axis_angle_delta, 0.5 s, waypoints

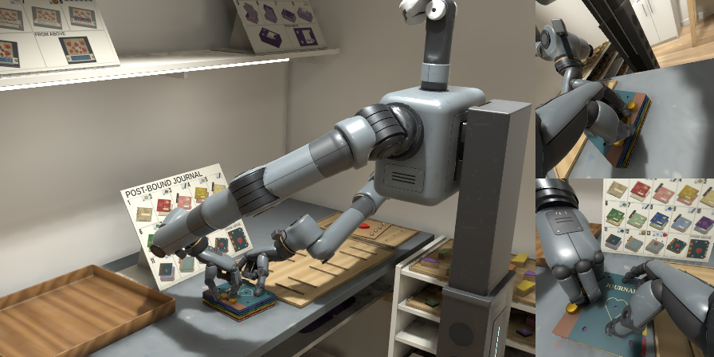R 450 181 46, 8 52 -85, 97 -23 -5, 55, tips 19 -3 123, 28 94 125, 6 44 74, -13 41 65. L 461 266 48, -5 -3 -100, 74 67 -5, 12, tips 20 -32 123, 25 -61 123, 6 -62 123, -13 -41 58. Base. Camera -517 1480 806, 55 -79 -27, -82 -58 3

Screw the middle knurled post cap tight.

right position: 0.0 0.0 -0.8; rotation: -0.98 -0.02 -0.22 0.8; gripper: 5.2; thumb: -0.3 0.2 0.0; index: 0.0 -0.1 0.0; middle: 0.0 0.0 0.0; ring: 0.0 0.0 0.0
left position: -0.3 -0.1 -0.7; rotation: 0.01 0.00 1.00 63.9; gripper: 1.9; thumb: -0.3 0.2 0.1; index: 0.0 -0.4 0.2; middle: 0.0 -0.4 0.2; ring: 0.0 0.1 0.8
base: 0.0 0.0 0.0
